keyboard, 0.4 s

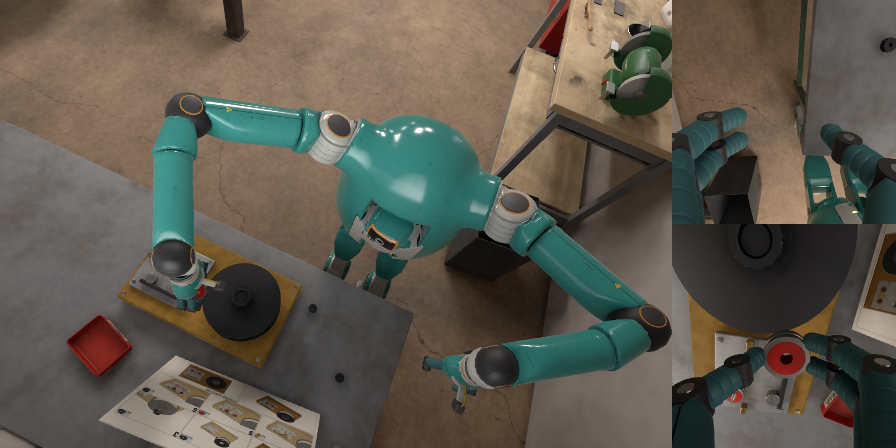R -204 904 237, 0 100 1, -19 1 -98, 31, tips 0 -24 145, 12 24 146, -12 25 146. L 383 888 53, -1 100 -1, -91 0 42, 62, tips 0 40 146, 12 -39 146, -12 -39 147. Base. Camera 1103, 13 89 43, 99 -14 0

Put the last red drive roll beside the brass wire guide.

R> x15 B 4 -1 -2.3
